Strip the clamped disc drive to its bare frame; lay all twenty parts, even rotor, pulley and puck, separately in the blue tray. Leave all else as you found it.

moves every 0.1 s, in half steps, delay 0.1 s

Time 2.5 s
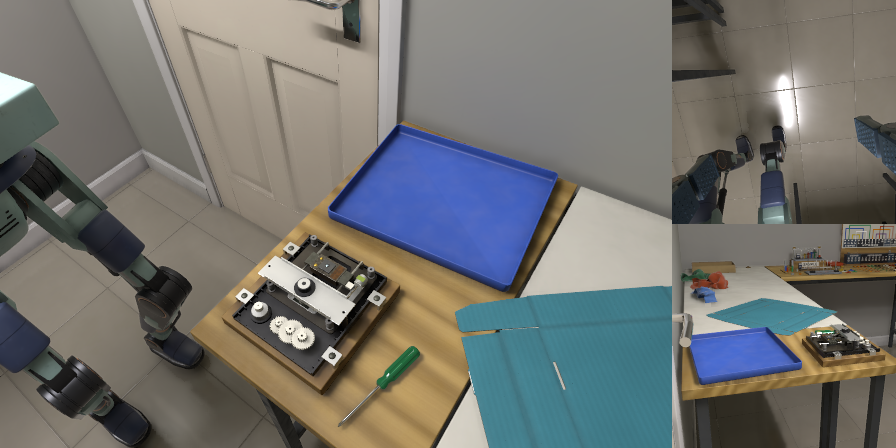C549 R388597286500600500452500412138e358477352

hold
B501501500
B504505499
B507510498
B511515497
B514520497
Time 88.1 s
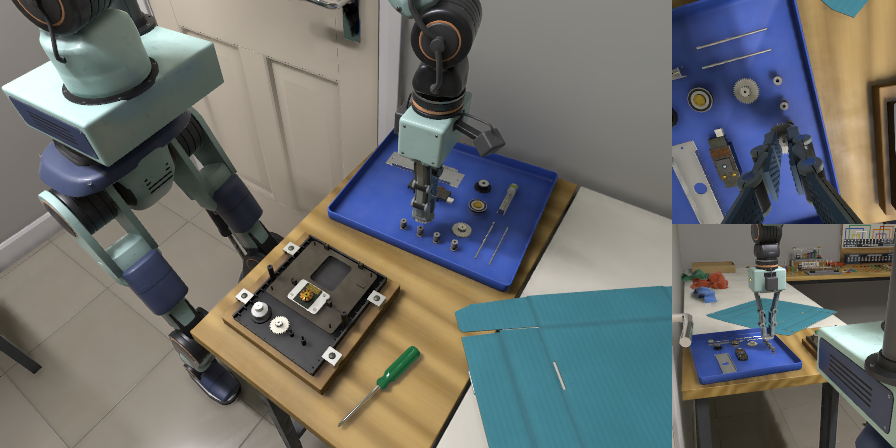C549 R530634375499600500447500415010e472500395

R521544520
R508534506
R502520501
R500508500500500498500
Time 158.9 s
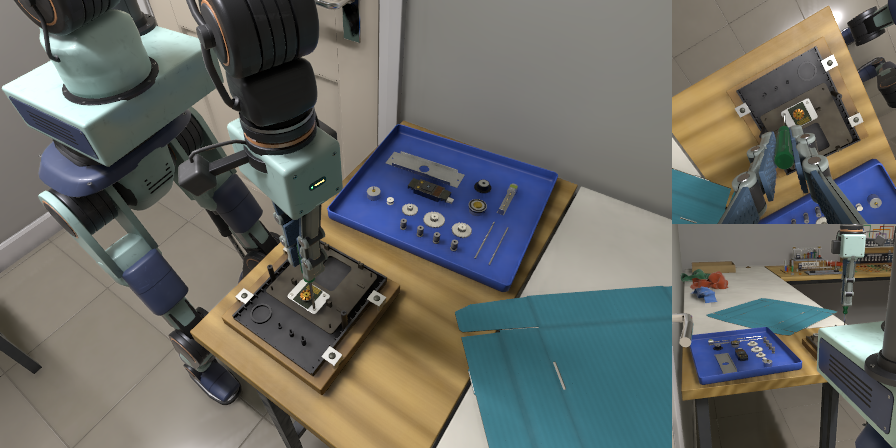C549 R487610333500600500427500568016e450484389

R500504500500380500500
R500504500500382500500
R500504500500380500500
R500504500500380500500
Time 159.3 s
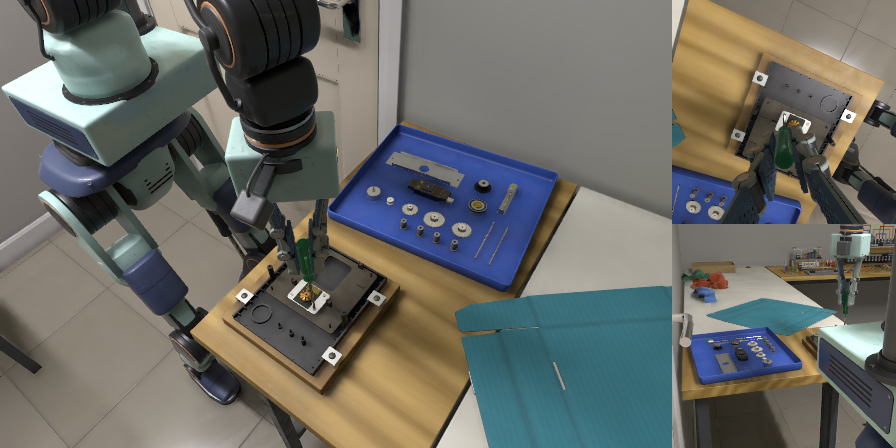C549 R487610333500600500401500486016e445483385

R500504500500378500500
R500504500500380500500
R500504500500380500500
R500504500500378500500
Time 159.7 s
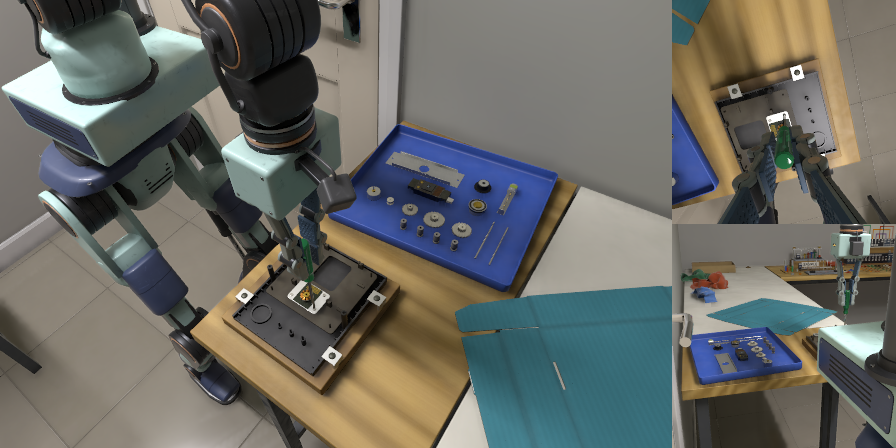C549 R487610333500600500448500414016e441482381

R498504500500378500500
R498504500500378500500
R498504500500378500500
R500504500500380500500
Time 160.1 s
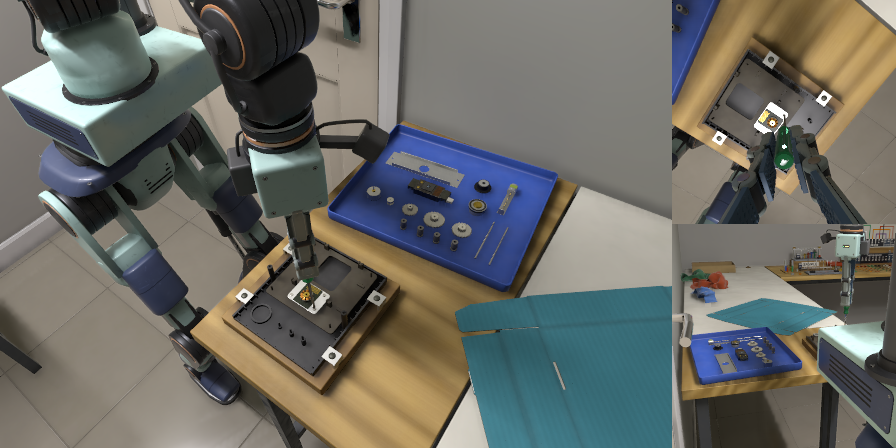C549 R487610333500600500535500406016e436482377

R500504500500380500500
R500504500500386500500
R500496498500428500500
R500490500500482500500
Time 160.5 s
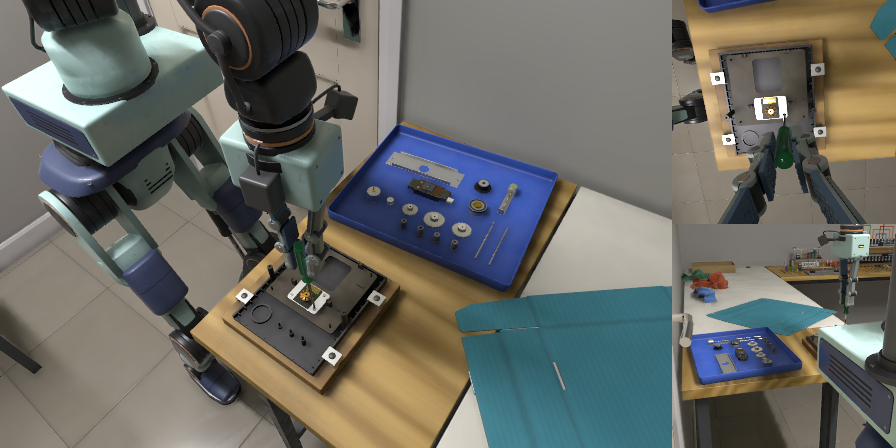C549 R487610333500600500592500461016e432483372

R500490500500544500500
R500496500500592500500
R502500500500614500500
R502500501500620500500
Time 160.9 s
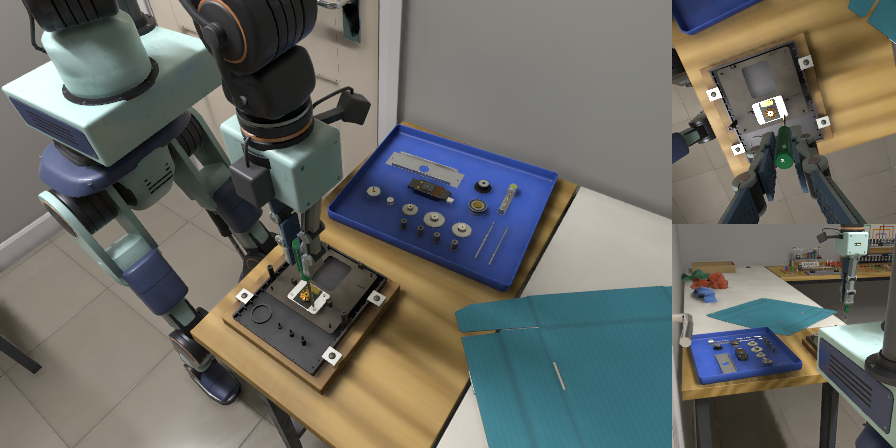C549 R487609333500600500569500427016e432482374

R500498502500618498500
R500500500500618498500
R500500500500620500500
R502500500500618500500
